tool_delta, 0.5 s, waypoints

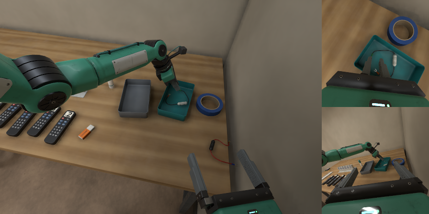R 132 339 147, -18 7 98, 97 17 17, 110. L 86 515 561, 48 87 8, 11 2 -99, 22. Camera 568, 2 76 64, 100 -3 0

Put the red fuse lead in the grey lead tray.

R500500501 L526566484499493554508
